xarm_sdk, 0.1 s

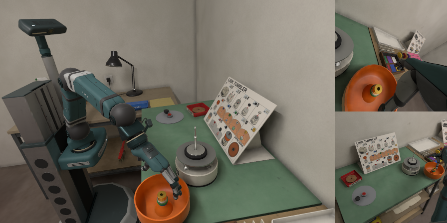R 489 -457 130, 0 0 -100, 67 -74 0, 96, tips 15 -32 111, 21 122 114, 4 123 114. Camera 519 -873 575, 3 90 -44, 99 -7 -8
arm.set_servo_cartesian([489.5, -457.1, 129.8, -179.9, 0.1, 42.0])
arm.set_gripper_position(850)
arm.move_thumb(14.8, -31.8, 110.6)
arm.move_index(20.8, 121.9, 113.9)
arm.move_middle(4.1, 123.1, 114.4)

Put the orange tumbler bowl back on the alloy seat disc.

arm.set_servo_cartesian([489.5, -457.1, 122.7, -179.9, -0.1, 42.1])
arm.move_thumb(14.8, -22.8, 117.6)
arm.move_index(20.9, 115.9, 118.4)
arm.move_middle(4.1, 118.1, 118.4)
